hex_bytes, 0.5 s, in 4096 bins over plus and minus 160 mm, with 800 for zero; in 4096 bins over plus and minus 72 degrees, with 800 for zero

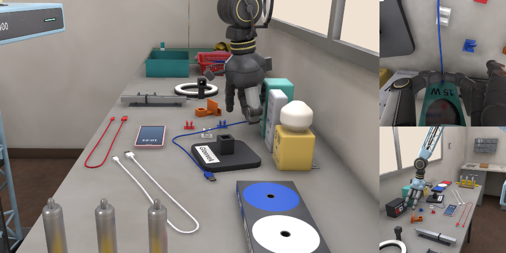R 156 310 902, 16 99 6, -11 -4 99, 0, tips 0 -13 158, 30 106 171, 0 9 160, -30 107 170. Camera 351, 0 34 94, 100 -1 0

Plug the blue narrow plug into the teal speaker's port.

7EC8507EC7FE8047F4FFF8008008008007DD8178008008008007E080E
